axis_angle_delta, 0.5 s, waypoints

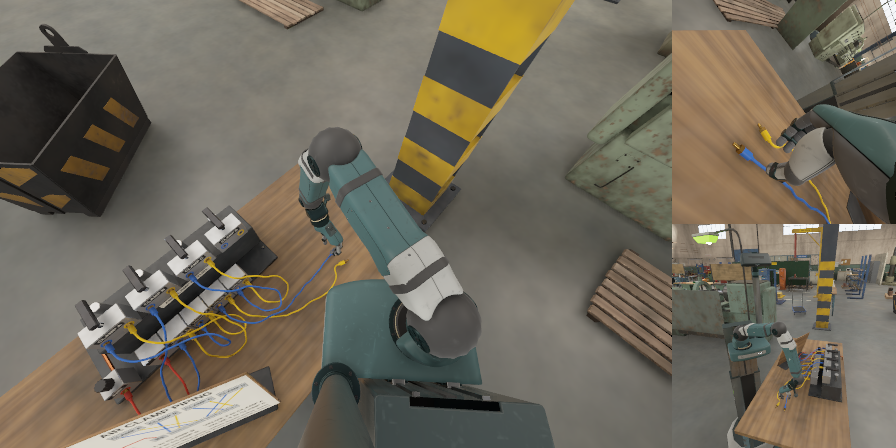R 363 218 916, -9 17 -98, -63 -77 -8, 28, tips 15 25 124, 21 68 125, 4 68 125. Base. Head 3 63. Camera 3 176 1812, 45 2 -89, 5 -100 0

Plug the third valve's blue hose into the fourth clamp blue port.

position: 0.3 -0.3 -5.9; rotation: -0.70 0.03 -0.71 9.6; gripper: 2.9; thumb: 0.0 0.1 0.0; index: 0.0 0.0 0.1; middle: 0.0 0.0 0.0
base: 0.0 0.0 0.0
